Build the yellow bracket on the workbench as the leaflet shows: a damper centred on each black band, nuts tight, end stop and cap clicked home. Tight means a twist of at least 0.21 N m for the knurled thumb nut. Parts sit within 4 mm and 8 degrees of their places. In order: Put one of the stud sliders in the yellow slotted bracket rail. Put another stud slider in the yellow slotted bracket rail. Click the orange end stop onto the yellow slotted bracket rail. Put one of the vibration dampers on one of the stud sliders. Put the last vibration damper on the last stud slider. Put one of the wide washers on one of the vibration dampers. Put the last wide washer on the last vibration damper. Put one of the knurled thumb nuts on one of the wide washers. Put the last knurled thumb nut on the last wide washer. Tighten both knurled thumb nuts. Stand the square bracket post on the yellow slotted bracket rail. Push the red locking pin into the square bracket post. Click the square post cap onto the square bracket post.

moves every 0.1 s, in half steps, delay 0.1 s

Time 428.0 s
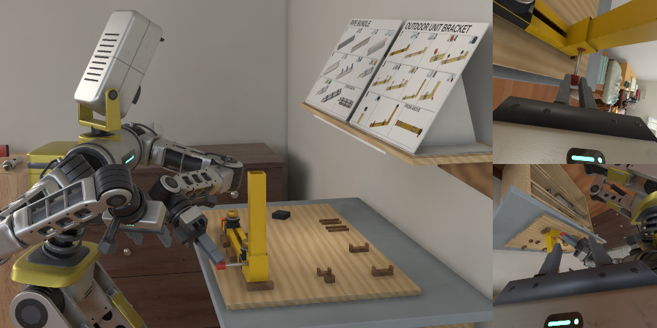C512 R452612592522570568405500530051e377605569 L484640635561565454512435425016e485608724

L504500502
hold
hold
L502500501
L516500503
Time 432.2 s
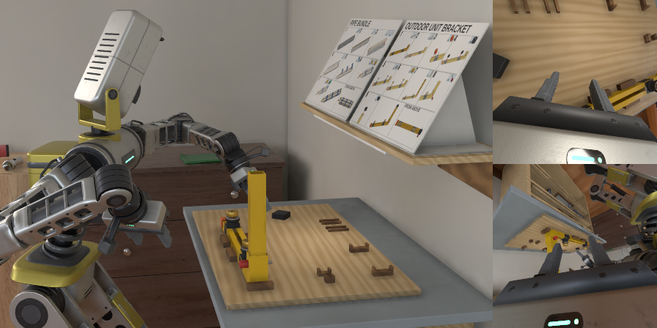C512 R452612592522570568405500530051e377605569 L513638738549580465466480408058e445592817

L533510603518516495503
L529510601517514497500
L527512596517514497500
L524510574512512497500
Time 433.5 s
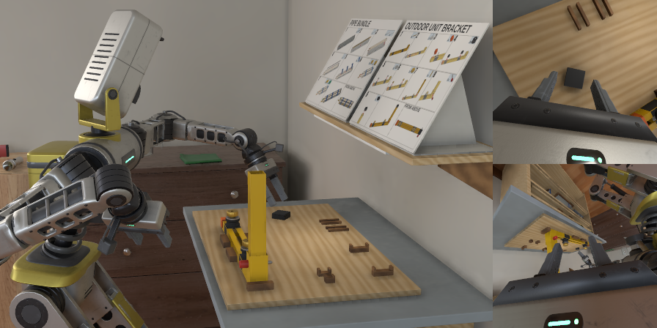C512 R452612592522570568405500530051e377605569 L524643772547584473450500413064e435591820

L508540493
L506522496
hold
L500500500
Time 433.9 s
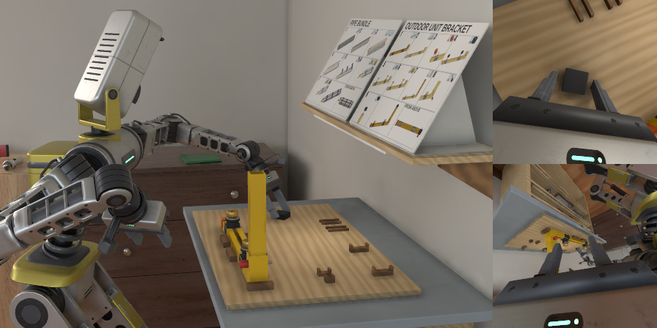C512 R452612592522570568405500530051e377605569 L526652771547584473450500413064e438593819

L498500499500500500460
L500500500500500500460
L500500500500500500460
L500500500500500500490
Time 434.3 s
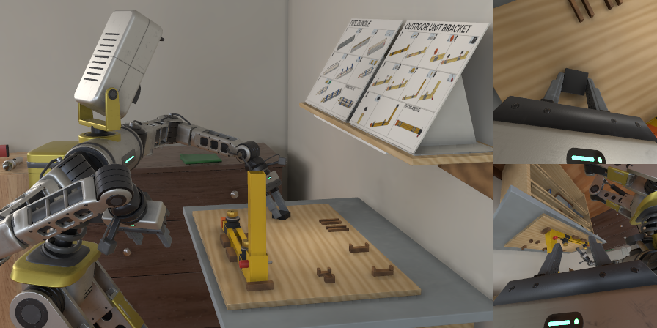C512 R452612592522570568405500530051e377605569 L526652771547584473450500413041e438593819

L500500500500500500490
L500500500500500500490
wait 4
L499478493500502500500
L497458481500504500500
L494450455500508500500
L488454429500514500500
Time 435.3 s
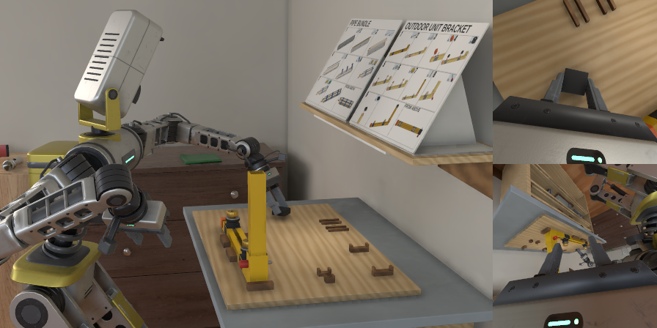C512 R452612592522570568405500530051e377605569 L526647769547584472449500414041e438592819

Re500502500 L487454413500518500500e536492488
L486454406500520500500e544490485
L484454405500520500500e548492480
L484456405500518500500e551492475
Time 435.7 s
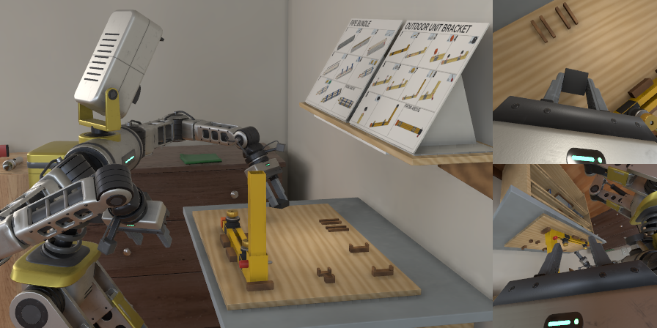C512 R452612592522570568405500530051e377605569 L523637752543584467439500421041e445591817

L484454405500518500500e557490471
L485454408500520500500e557484466
L485454408500520500500
L484454405500518500500
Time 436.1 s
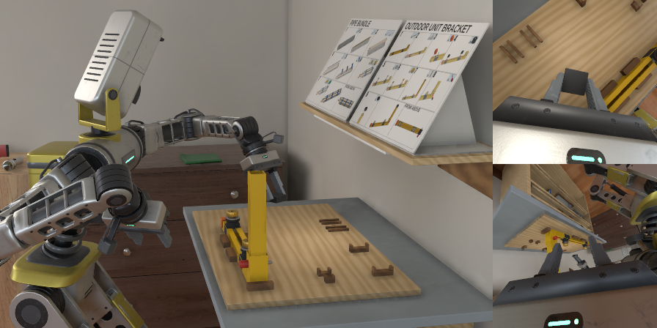C512 R452612592522570568405500530051e377605569 L520627731538584461428501430041e457589811

L484454405500518500500
L485454408497520501500
L485454408497520501500
L485454408500518500500e551470435
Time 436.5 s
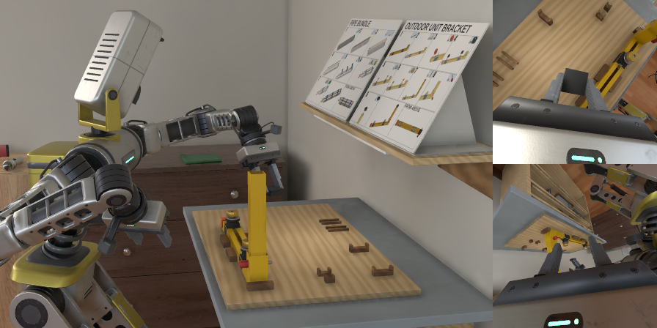C512 R452612592522570568405500530051e377605569 L516617711532584456419500441041e470584800

L483454407500518500500e547466429
L483454407500520500500e542468427
L485454408498520499500e537472422
L485454408498518499500e532472420
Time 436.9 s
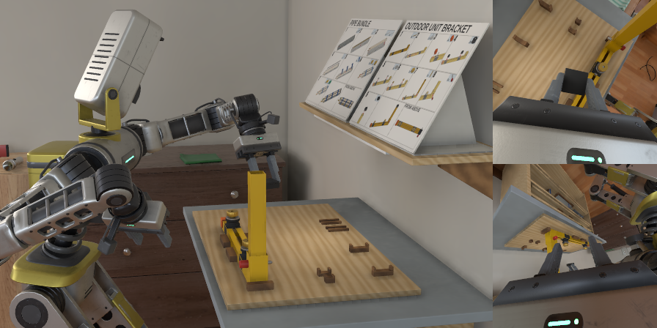C512 R452612592522570568405500530051e377605569 L512607690525584452411500454041e481578784

L485454408498518499500e526472418
L483454407500518500500e520468412
L483454407500518500500
L485454408498520499500
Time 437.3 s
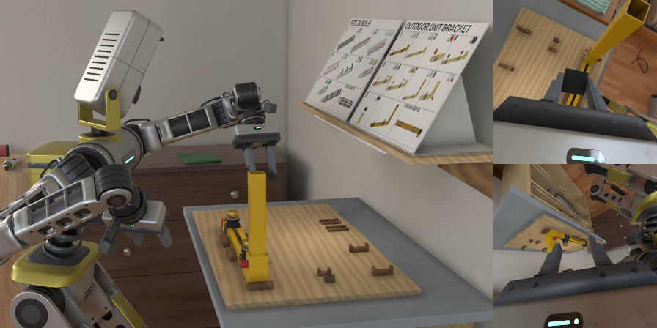C512 R452612592521570568405500530051e377605569 L509597670518584449406500467041e486571766

L486456410498518499500
L485458416500516500500
L487466432501514498500
L492476455498510499500
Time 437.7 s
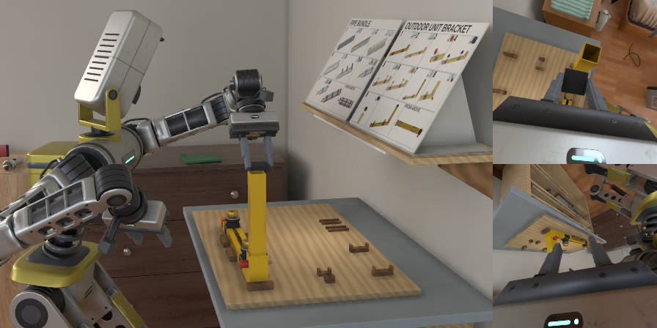C512 R452612592522570568405500530051e377605569 L505587650510584447402500480041e487566746

L496488479
L499496493
hold
hold
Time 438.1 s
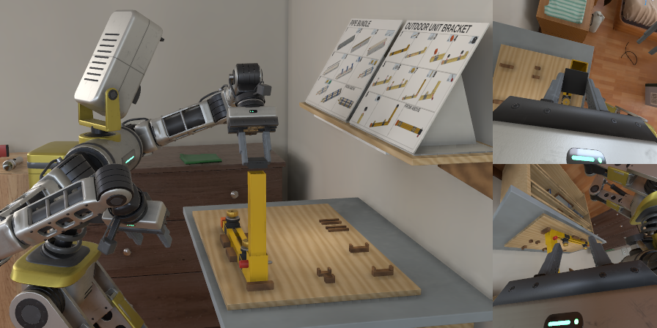C512 R452612592521570568405500530051e377605569 L504584644508584446401500484041e486564739

hold
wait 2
L500502485
L501506470501500498500
L500506465
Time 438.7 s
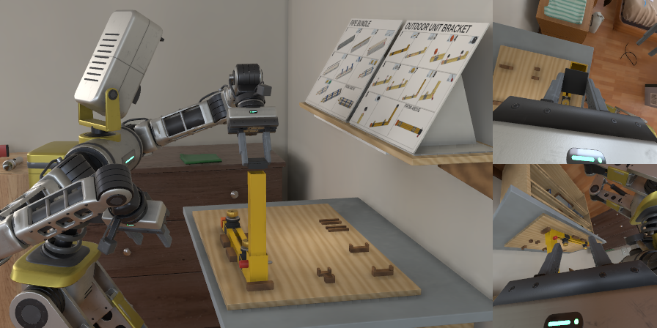C512 R452612592522570568405500530051e377605569 L504584642508584446401500484041e486564738

L500504471
L500504485
hold
L500506500
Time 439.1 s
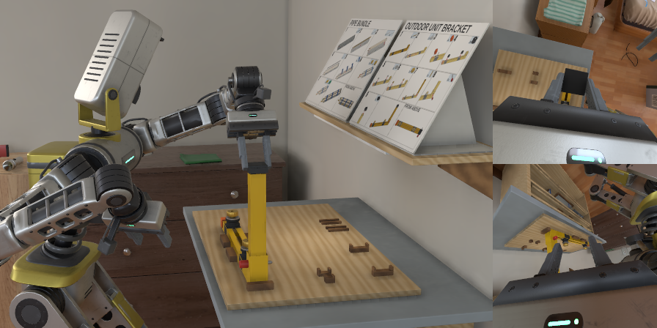C512 R452612592522570568405500530051e377605569 L504585637509584447401501484041e485564732

L500508500
L500510500
L500508500
hold
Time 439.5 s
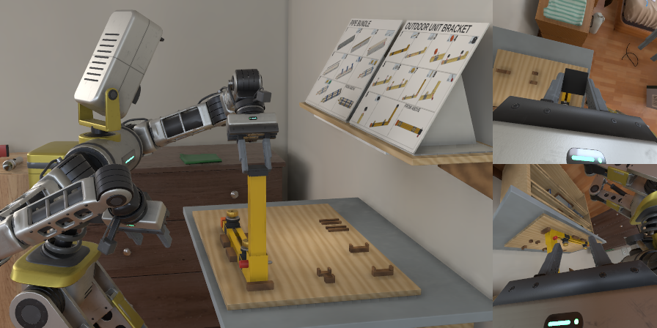C512 R452612592522570568405500530051e377605569 L504587637509584447401501484041e485565733

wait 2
L500502500
L500506500
L500510500499502502500
L500512500
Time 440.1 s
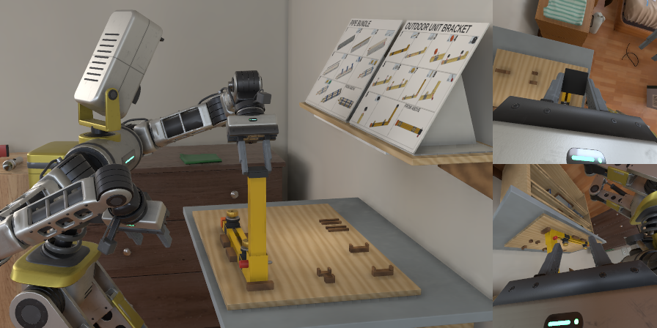C512 R452612592522570568405500530051e377605569 L504588637509584447401501484041e485565733

L500512500
L500516500
L500522500
L500526500
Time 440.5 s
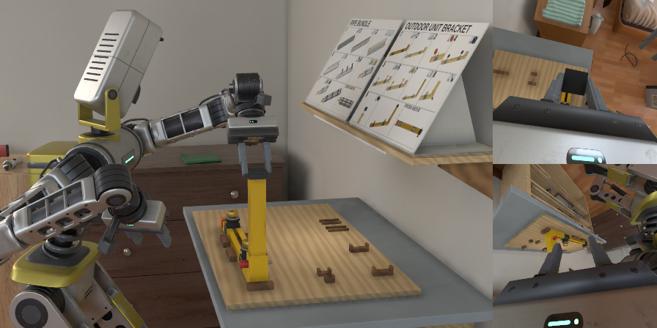C512 R452612592522570568405500530051e377605569 L504589637508583445401500485041e486566734

L501530498
L501534498
L501540498
L501544498
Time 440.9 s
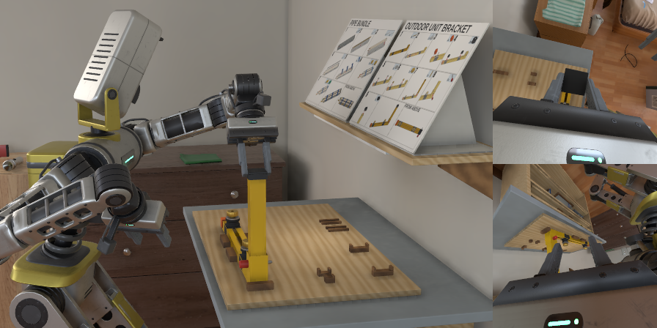C512 R452612592522570568405500530051e377605569 L504589637509583444401500485041e486567735

L503502499502500501500
L503502499505500502500
hold
L499502502503500499500
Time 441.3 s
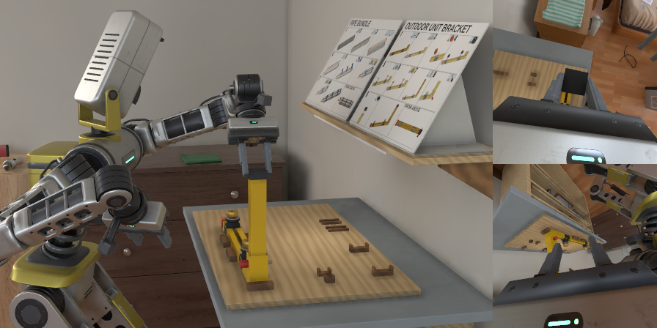C512 R452612592521570569405500530051e377605569 L504589637508583444401499485041e486567734

hold
hold
L500502500
L500502500504500500517
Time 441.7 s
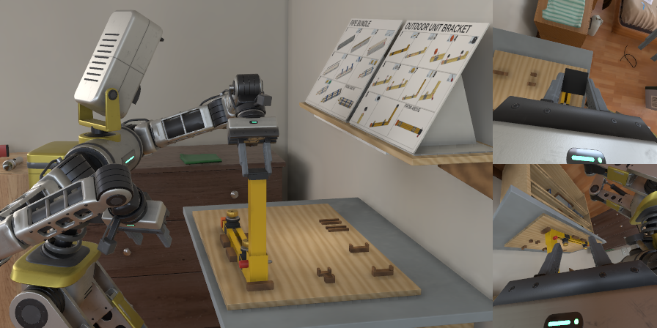C512 R452612592522570568405500530051e377605569 L504589637508582444401500485041e486567735

L500502500506500501500
L499502502
hold
L499496502
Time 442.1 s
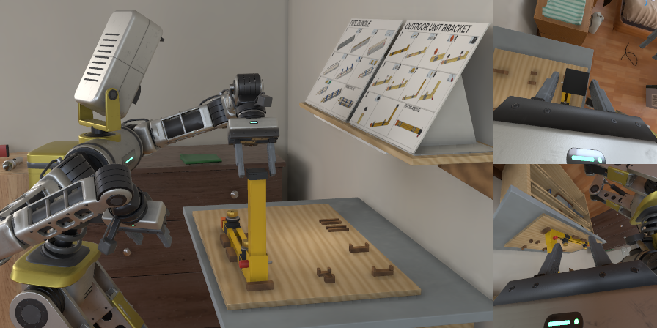C512 R452612592522570568405500530051e377605569 L504589637508584446401500485058e486566733

L500478504
L499454508
L498434514
L496426518
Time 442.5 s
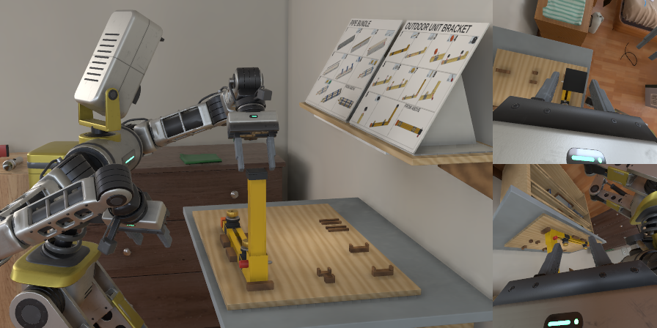C512 R452612592521570568405500530051e377605569 L504584638508584446401500485058e485564733

L497436516
L497454512
L499476506
hold
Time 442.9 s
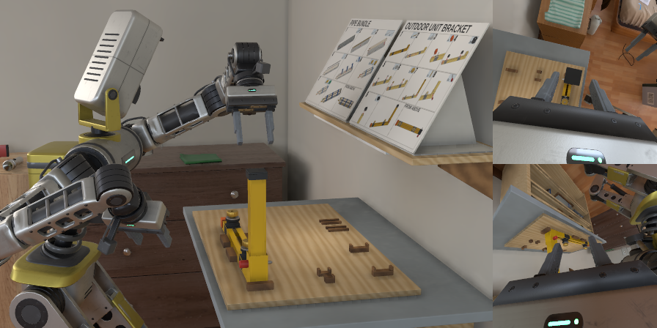C512 R452612592522570568405500530051e377605569 L503571641508584446401500485058e482557733

hold
hold
hold
hold
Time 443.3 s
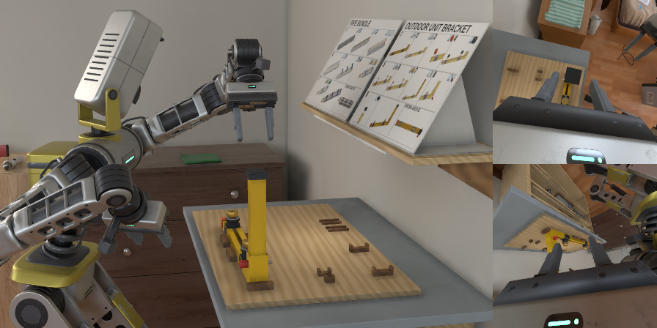C512 R452612592522570568405500530051e377605569 L503570642508584446401500485058e482557733

hold
hold
hold
hold
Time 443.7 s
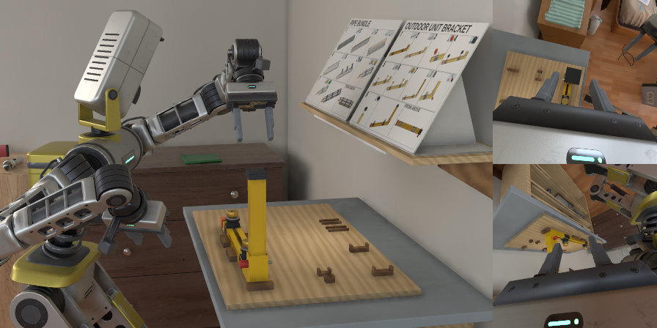C512 R452612592522570568405500530051e377605569 L503570642508584446401500485058e482557733

done
